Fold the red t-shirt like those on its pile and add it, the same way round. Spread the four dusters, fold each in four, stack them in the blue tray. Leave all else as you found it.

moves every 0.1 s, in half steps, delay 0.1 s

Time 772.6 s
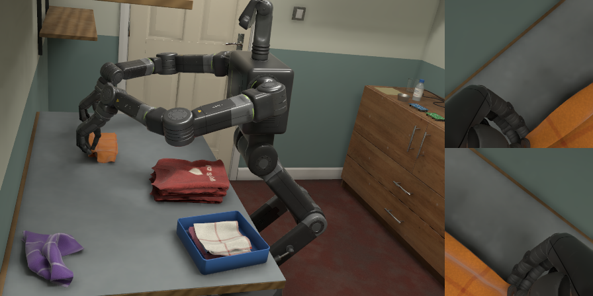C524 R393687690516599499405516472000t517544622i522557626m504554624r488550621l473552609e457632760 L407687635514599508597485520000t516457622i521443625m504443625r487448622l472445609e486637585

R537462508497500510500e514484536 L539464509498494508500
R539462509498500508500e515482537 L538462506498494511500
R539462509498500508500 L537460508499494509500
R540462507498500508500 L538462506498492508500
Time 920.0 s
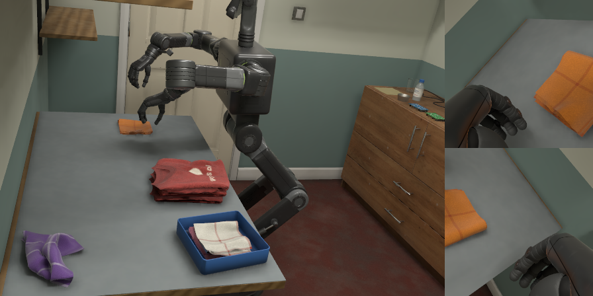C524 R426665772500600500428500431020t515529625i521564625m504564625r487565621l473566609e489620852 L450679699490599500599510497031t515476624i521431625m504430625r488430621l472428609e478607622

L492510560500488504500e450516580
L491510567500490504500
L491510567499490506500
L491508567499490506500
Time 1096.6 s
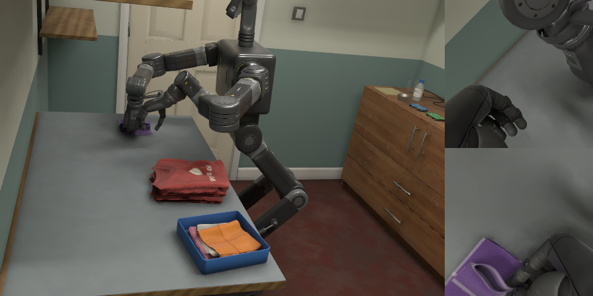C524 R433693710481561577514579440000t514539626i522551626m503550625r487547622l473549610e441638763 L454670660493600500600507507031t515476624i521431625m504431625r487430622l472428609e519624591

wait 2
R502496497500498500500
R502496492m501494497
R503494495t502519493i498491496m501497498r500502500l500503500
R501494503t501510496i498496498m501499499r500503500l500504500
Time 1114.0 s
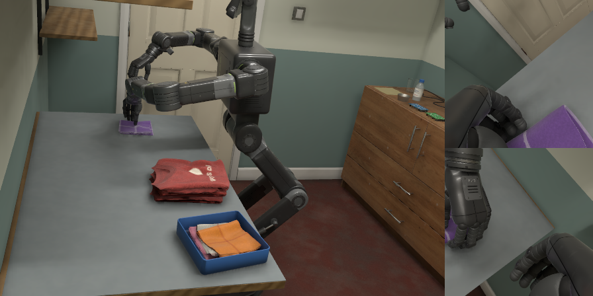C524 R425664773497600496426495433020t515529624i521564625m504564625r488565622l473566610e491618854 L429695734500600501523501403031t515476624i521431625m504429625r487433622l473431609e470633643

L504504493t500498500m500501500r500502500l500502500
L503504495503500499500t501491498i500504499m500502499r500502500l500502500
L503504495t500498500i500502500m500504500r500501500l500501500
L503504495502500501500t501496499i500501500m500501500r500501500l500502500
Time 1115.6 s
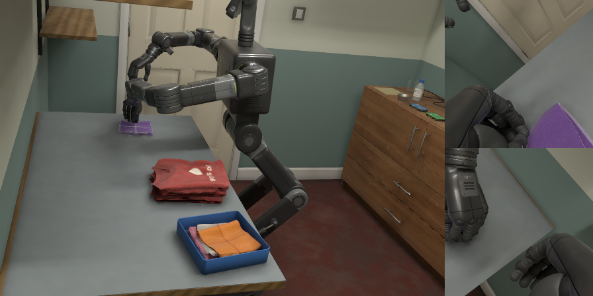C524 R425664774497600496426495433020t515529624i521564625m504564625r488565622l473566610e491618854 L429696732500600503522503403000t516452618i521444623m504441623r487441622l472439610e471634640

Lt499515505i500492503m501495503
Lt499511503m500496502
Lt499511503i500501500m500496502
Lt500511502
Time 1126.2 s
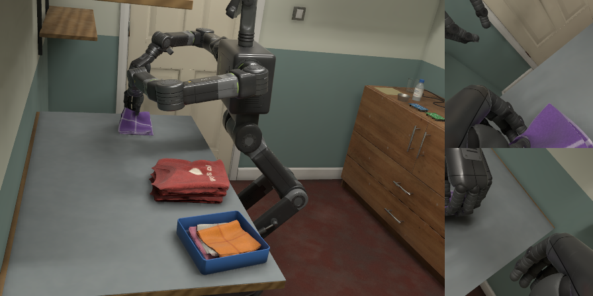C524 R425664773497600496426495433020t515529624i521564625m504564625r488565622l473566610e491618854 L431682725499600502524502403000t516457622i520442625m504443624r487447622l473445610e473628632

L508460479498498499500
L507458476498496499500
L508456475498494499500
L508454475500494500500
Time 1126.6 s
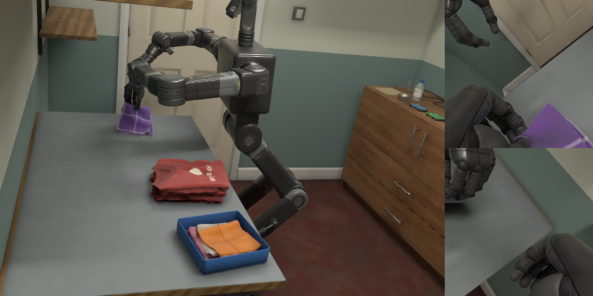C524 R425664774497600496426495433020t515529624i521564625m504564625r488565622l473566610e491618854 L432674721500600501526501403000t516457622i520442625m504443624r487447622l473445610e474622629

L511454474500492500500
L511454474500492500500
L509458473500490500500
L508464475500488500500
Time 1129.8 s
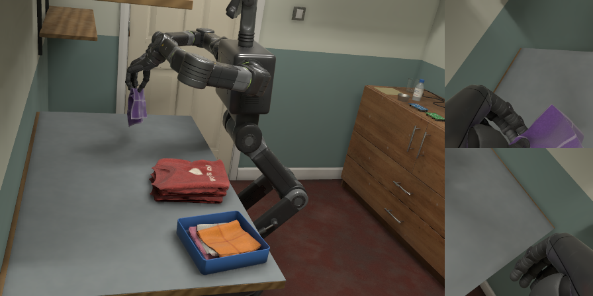C524 R425664773497600496426495433020t515529624i521564625m504564625r488565622l473566610e492618854 L437645688500600500596500473000t516457622i520442625m504443624r487447622l473445610e493597608

L501494482499486502500
L502496489
L502498497500498500500
hold
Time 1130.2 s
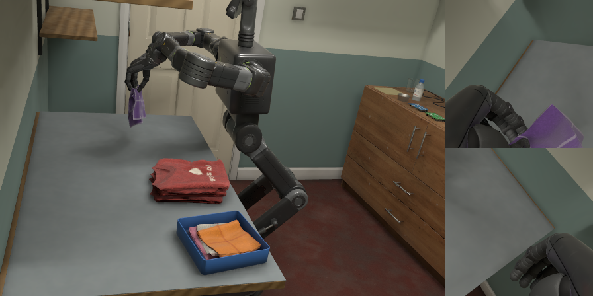C524 R425664773497600496426495433020t515529624i521564625m504564625r488565622l473566610e492618854 L436644685499600500598501481000t516457622i520442625m504443624r487447622l473445610e494597608

hold
hold
L502496492500494500500
L502496485500488500500
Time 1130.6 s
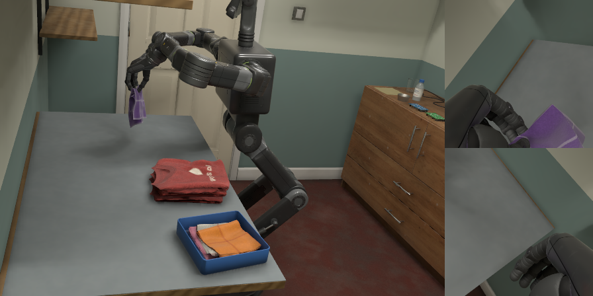C524 R425664774497600496426495433020t515529624i521564625m504564625r488565622l473566610e492618854 L436644686500600500598500481000t516457622i520442625m504443624r487447622l473445610e494597608

L502494480500486500500
L502496480500486500500
L504496481500486500500
L503496483500488500500
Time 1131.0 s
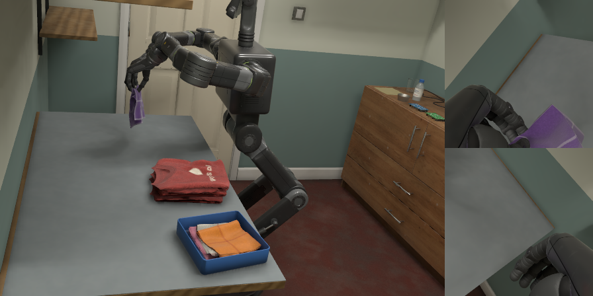C524 R425664773497600496426495433020t515529624i521564625m504564625r488565622l473566610e492618854 L437643682500600500600500490000t515457622i520442625m504443624r487447622l473445610e495596607

L502496485500488500500
L501496487500490500500e506490497
L501496491500494500500
L501496494
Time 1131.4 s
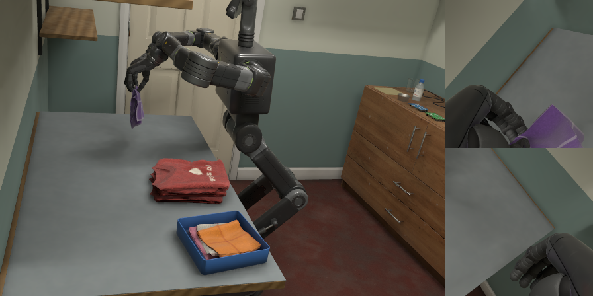C524 R425664773497600496426495433020t515529624i521564625m504564625r488565622l473566610e492618854 L437643680500600500600500498000t515457622i520442625m504443624r487447622l473445610e496595607

hold
hold
hold
hold
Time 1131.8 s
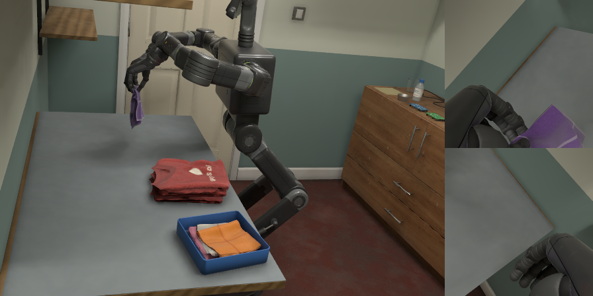C524 R425664773497600496426495433020t515529624i521564625m504564625r488565622l473566610e492618854 L437643679500600500600500498000t515457622i520442625m504443624r487447622l473445610e496595607

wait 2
B500501500
B500508500
B500520500
B500534501
B500546501
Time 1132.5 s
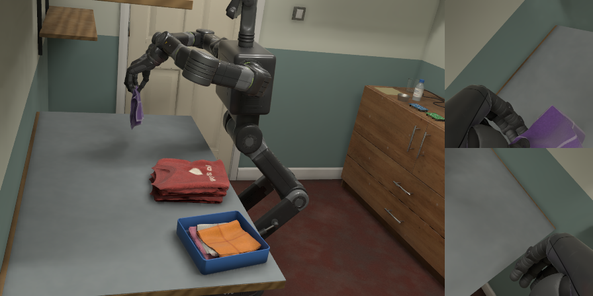C524 R426664769497600496426495433020t515529624i521564625m504564625r488565622l473566610e493618846 L438642675500600499600500498000t515457622i520442625m504443624r487447622l473445610e499595598

B500555501
B500559501
B500559501
B500554501
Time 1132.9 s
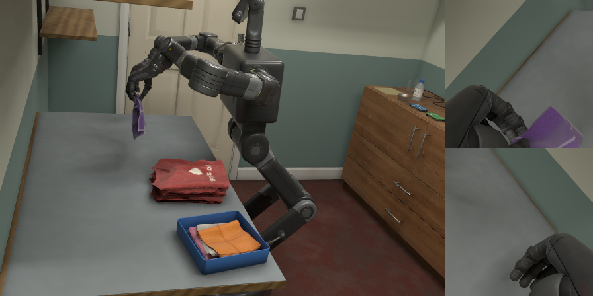C524 R433664743497600497426495433020t515529624i521564625m504564625r488565622l473566610e499618821 L444643649500600500600500499000t515457622i520442625m504443624r487447622l473445610e505595574

B500546501
B500536500
B500524500
B500510500
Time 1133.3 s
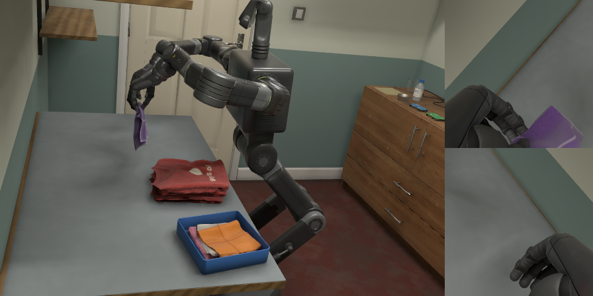C524 R437664724497600497426495433020t515529624i521564625m504564625r488565622l473566610e503618805 L449643630500600500600500499000t515457622i520442625m504443624r487447622l473445610e508595558

hold
L499498509
hold
hold
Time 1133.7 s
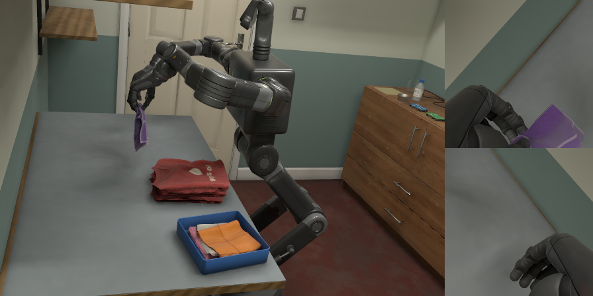C524 R437664725497600496426495433020t515529624i521564625m504564625r488565622l473566610e503618805 L449642631500600500600500499000t515457622i520442625m504443624r487447622l473445610e508595558

hold
hold
hold
hold
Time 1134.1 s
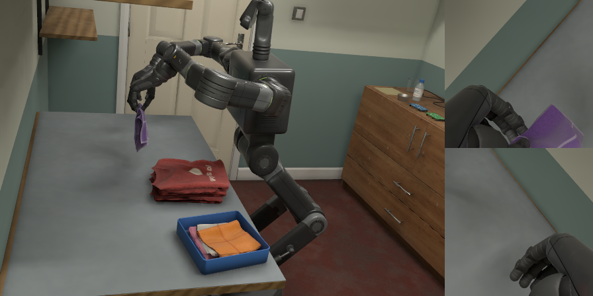C524 R437664724497600497426495433020t515529624i521564625m504564625r488565622l473566610e503618805 L449643630500600500600500499000t515457622i520442625m504443624r487447622l473445610e509595558

hold
hold
hold
hold
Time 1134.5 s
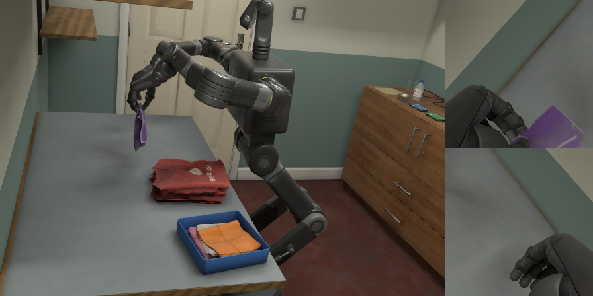C524 R437664724497600496426495433020t515529624i521564625m504564625r488565622l473566610e503618805 L449643630500600500600500499000t515457622i520442625m504443624r487447622l473445610e509595558

hold
hold
hold
hold
hold
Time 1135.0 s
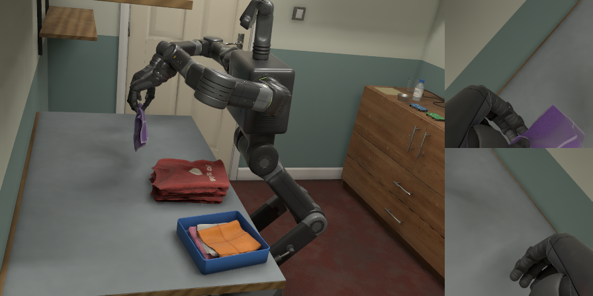C524 R437664724497600496426495433020t515529624i521564625m504564625r488565622l473566610e503618805 L449643630500600500600500499000t515457622i520442625m504443624r487447622l473445610e509595558

hold
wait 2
L503496483500498500500
L504494470500494500500
L506494459500492500500
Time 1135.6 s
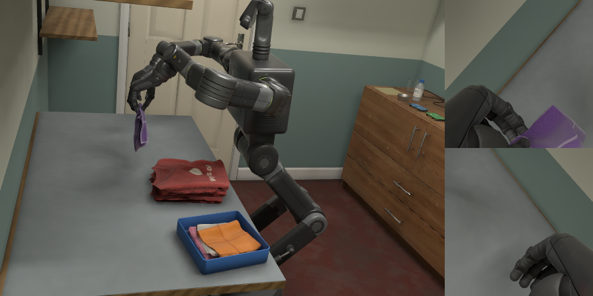C524 R437664724497600496426495433020t515529624i521564625m504564625r488565622l473566610e503618805 L449642628500600500600500501000t515457622i520442625m504443624r487447622l473445610e510595556

L505494456500492500500
L504494454500494500500
L505492452500492500500
L509492450500492500500
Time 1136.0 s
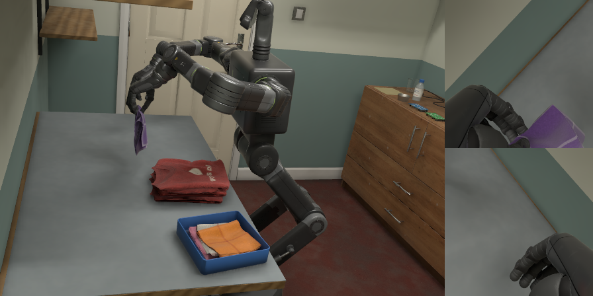C524 R437664724497600496426495433020t515529624i521564625m504564625r488565622l473566610e503618805 L450641620500600500600500505000t515457622i520442625m504443624r487447622l473445610e514596553

L510492448500490500500
L511492446500490500500
L513494447500490500500e539502481
L518494446500490500500e544502480
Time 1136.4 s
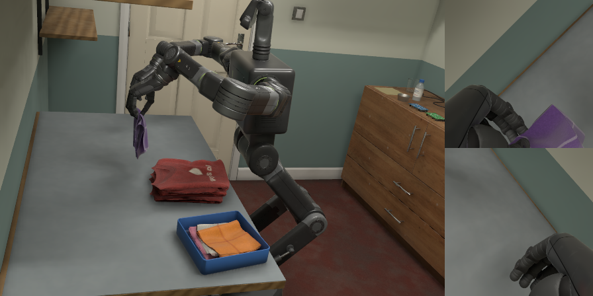C524 R437664724497600496426495433020t515529624i521564625m504564625r488565622l473566610e503618805 L452640608500600500599500513000t515457622i520442625m504443624r487447622l473445610e524598547

L521494445500490500500e547506479
L526494444500492500500
L528496445498494499500
L529494443498494499500
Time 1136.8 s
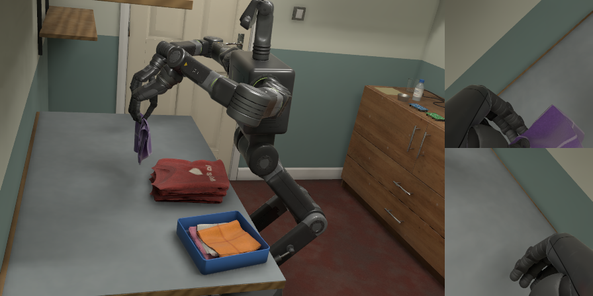C524 R437664724497600496426495433020t515529624i521564625m504564625r488565622l473566610e503618805 L456639598500600500598500518000t515457622i520442625m504443625r487447622l473445610e532599544

L532494442500494500500
L534494439500494500500
L536496440500494500500
L536496440
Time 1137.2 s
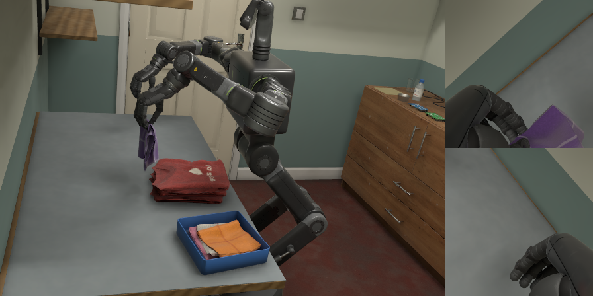C524 R437664724497600496426495433020t515529624i521564625m504564625r488565622l473566610e503618805 L463638585500600500597500523000t515457622i520442625m504443625r487447622l473445610e547604539

L537496438500496500500
L537496438500494500500
L538496439498494499500
L540496440498494499500
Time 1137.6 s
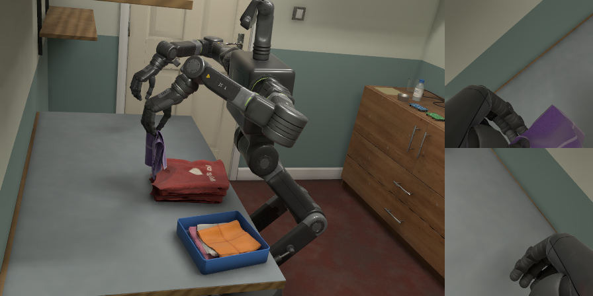C524 R437664724497600496426495433020t515529624i521564625m504564625r488565622l473566610e503618805 L470638574500600500597500526000t515457622i520442625m504443625r487447622l473445610e557608538

L540496440500494500500
L539498442500494500500
L538498444500494500500
L539498446501494498500
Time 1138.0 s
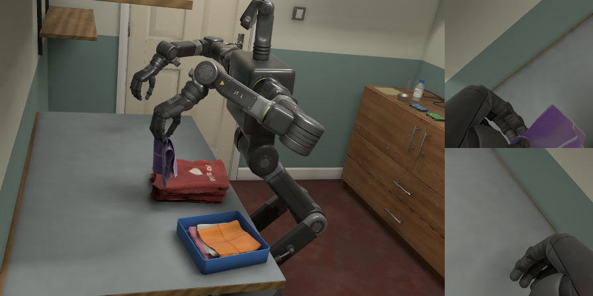C524 R437664724497600496426495433020t515529624i521564625m504564625r488565622l473566610e503618805 L479637560500600500595501530000t515457622i520442625m504443625r487447622l473445610e572614539

L540500447501494498500
L546500450499494497500
L550500455
L555500458501496498500e550530518
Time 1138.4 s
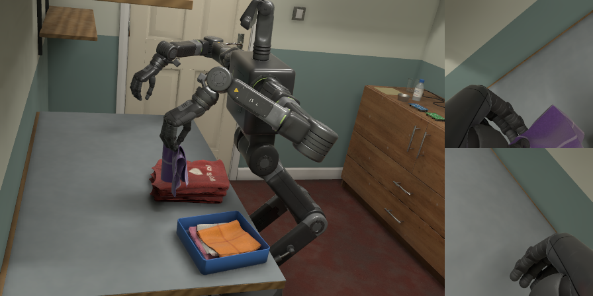C524 R437664724497600497426495433020t515529624i521564625m504564625r488565622l473566610e503618805 L488638550501600500594499533000t515457622i520442625m504443625r487447622l473445610e582618541

L557502462501496498500e548532521
L562502467501494498500e550532522
L562502469e552528526
L563504472499496497500e547532526
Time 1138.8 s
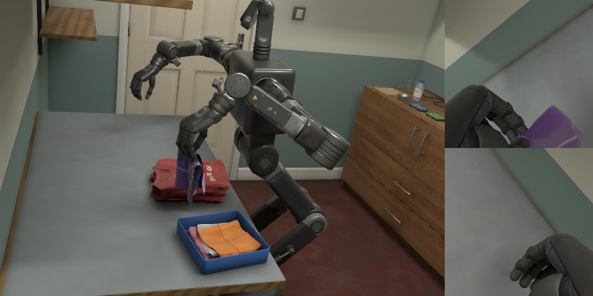C524 R438664724497600497426495433020t515529624i521564625m504564625r488565622l473566610e503618805 L501638543501600501593499536000t515457622i520442625m504443625r487447622l473445610e593624546

L562502474499496497500
L561504476500494496500
L559504479
L558506481501496498500
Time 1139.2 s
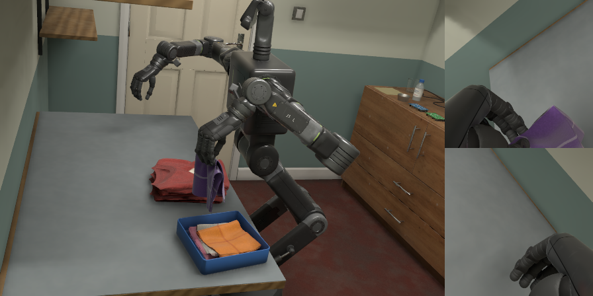C524 R438664724497600496426495433020t515529624i521564625m504564625r488565622l473566610e503618805 L514639538503600501592497539000t515457622i520442625m504443625r487447622l473445610e601630551

L554506483501496498500l500501500
L550506486
L547508488502498497500e522524525
L546512490
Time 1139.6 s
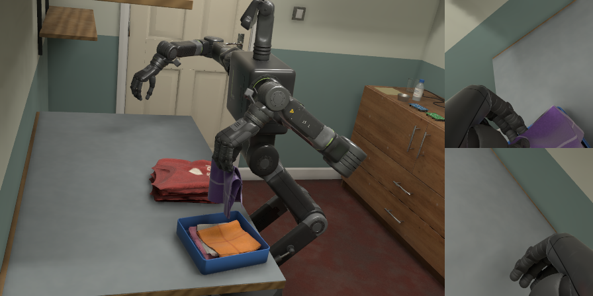C524 R438664724496600497426495433020t515529624i521564625m504564625r488565622l473566610e503618805 L525641535504600502591496541000t515457622i520442625m504443625r487447622l473445610e608634557

L545514491
L544516493499498497500
L541516494500498496500
L539516497
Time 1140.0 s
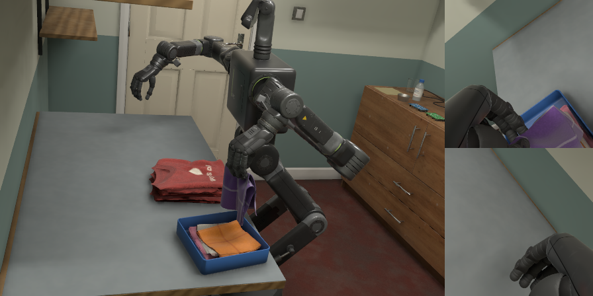C524 R438664724497600497426495433020t515529624i521564625m504564625r488565622l473566610e503618805 L533644533505600502591495542000t515457622i520442625m504443625r487447622l473445610e612637562

L534516497
L522510499
hold
hold
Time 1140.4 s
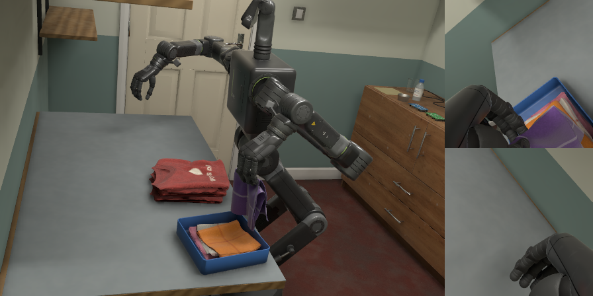C524 R438664724496600497426495433020t515529624i521564625m504564625r488565622l473566610e503618805 L540646533506600502591494542000t515457622i520442625m504443625r487447622l473445610e616640567

hold
hold
hold
L497498501
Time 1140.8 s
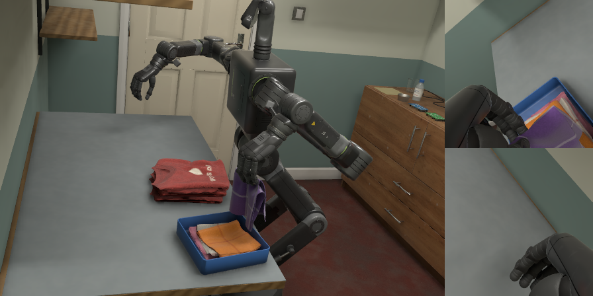C524 R438664724497600497426495433020t515529624i521564625m504564625r488565622l473566610e503618805 L539646533506600502591494542000t515457622i520442625m504443625r487447622l473445610e616640567

L495500501
hold
hold
L498498499
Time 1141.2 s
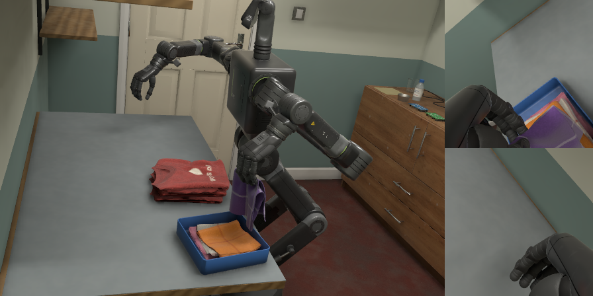C524 R438664724497600497426495433020t515529624i521564625m504564625r488565622l473566610e503618805 L539647533506600502590494542000t515457622i520442625m504443625r487447622l473445610e616639567

hold
hold
L512504500e504512509
L522510502e508520518
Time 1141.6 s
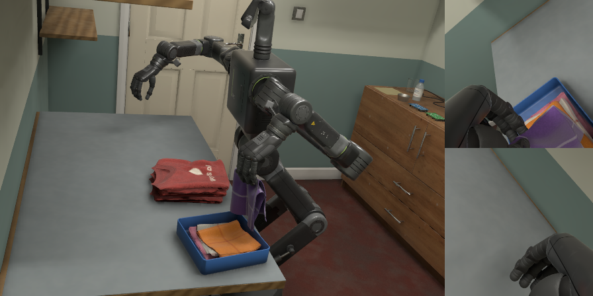C524 R438664724497600497426495433020t515529624i521564625m504564625r488565622l473566610e503618805 L540647533506600502591494542000t515457622i520442625m504443625r487447622l473445610e617640568

L518508501501498498500e510512515
L507502500
hold
hold
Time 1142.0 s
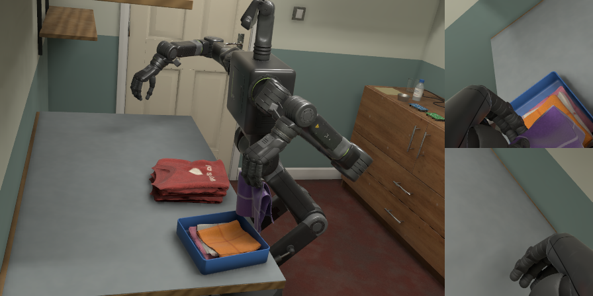C524 R438664724496600497426495433020t515529624i521564625m504564625r488565622l473566610e503618805 L543648533506600503590493543000t515457622i520442625m504443625r487447622l473445610e618641569

hold
hold
hold
hold
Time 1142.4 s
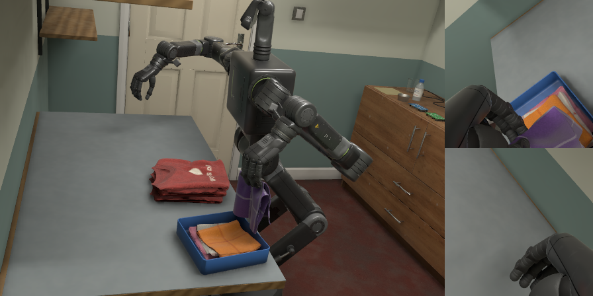C524 R438664724496600497426495433020t515529624i521564625m504564625r488565622l473566610e503618805 L543648533507600503590493543000t515457622i520442625m504443625r487447622l473445610e618641569

hold
hold
hold
hold
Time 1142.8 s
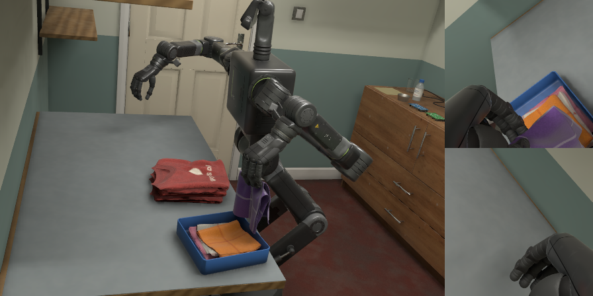C524 R438664724497600497426495433020t515529624i521564625m504564625r488565622l473566610e503618805 L543648533507600503590493543000t515457622i520442625m504443625r487447622l473445610e618641569

hold
hold
hold
hold
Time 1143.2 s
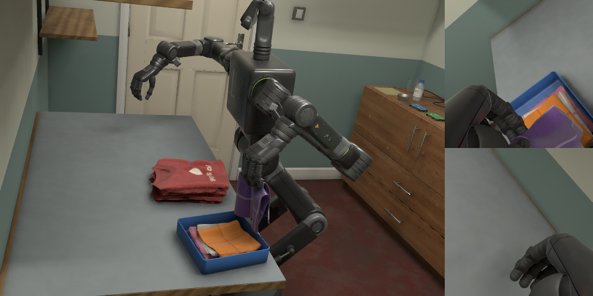C524 R438664724497600497426495433020t515529624i521564625m504564625r488565622l473566610e503618805 L543648533507600503590493543000t515457622i520442625m504443625r487447622l473445610e618641569

hold
hold
hold
hold
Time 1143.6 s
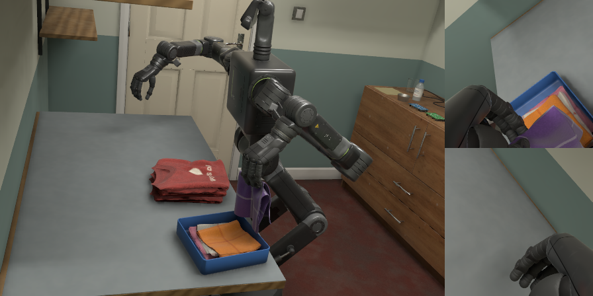C524 R438664724497600497426495433020t515529624i521564625m504564625r488565622l473566610e503618805 L543648533507600503590493543000t515457622i520442625m504443625r487447622l473445610e618641569

hold
hold
hold
hold
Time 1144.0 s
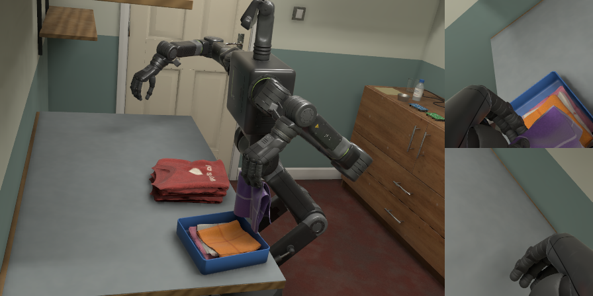C524 R438664724497600497426495433020t515529624i521564625m504564625r488565622l473566610e503618805 L543648533507600503590493543000t515457622i520442625m504443625r487447622l473445610e618641569

hold
hold
hold
hold
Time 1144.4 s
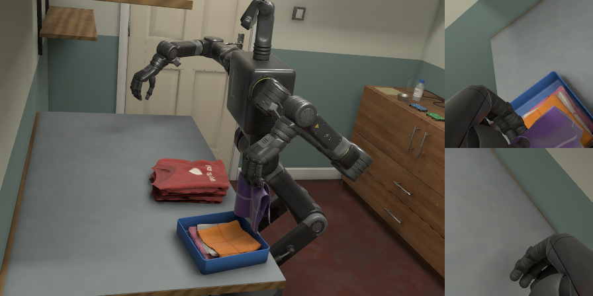C524 R438664724497600497426495433020t515529624i521564625m504564625r488565622l473566610e503618805 L543648533507600503590493543000t515457622i520442625m504443625r487447622l473445610e618641569

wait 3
L496506502
L494514503
L492518502500502500500
L492520502
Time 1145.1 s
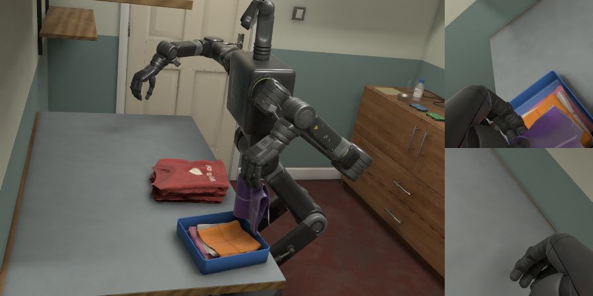C524 R438664724496600497426495433020t515529624i521564625m504564625r488565622l473566610e503618805 L542650533507600503590493542000t515457622i520442625m504443625r487447622l473445610e618642570

L490520501
L489522498
L487522495
L485524494e496514502
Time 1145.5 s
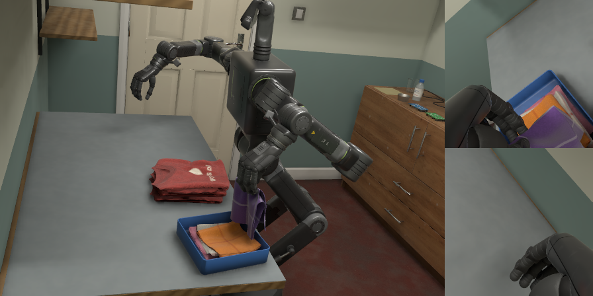C524 R438664724496600497426495433020t515529624i521564625m504564625r488565622l473566610e503618805 L540655533507600503591493542000t515457622i520442625m504443625r487447622l473445610e619643571

L483524493e494510499
L482524492
L480526491
L480526491501500498500
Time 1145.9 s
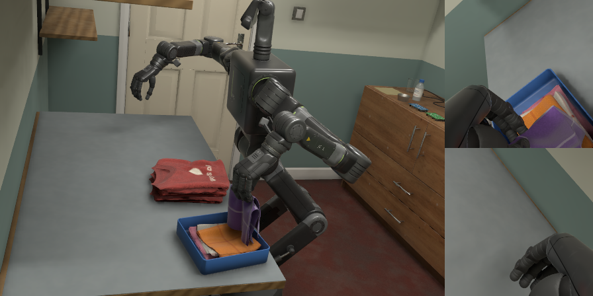C524 R438664724497600497426495433020t515529624i521564625m504564625r488565622l473566610e503618805 L537660531507600503591493542000t515457622i520442625m504443625r487447622l473445610e617644570

L478526490
L477524488501500498500
L476524490501500498500
L476524490502500497500e488502486
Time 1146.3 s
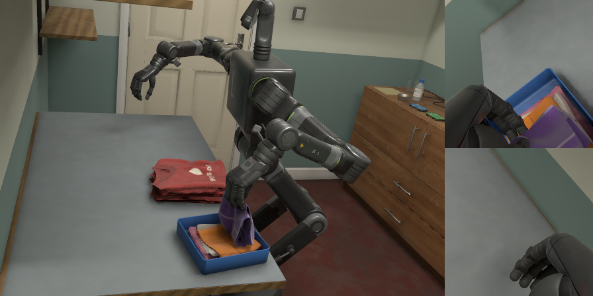C524 R438664724496600497426495433020t515529624i521564625m504564625r488565622l473566610e503618805 L533666529508600504590491542000t515457622i520442625m504443625r487447622l473445610e616643568

L477524488
L477524488499500497500
L477524488500500496500
L476524490
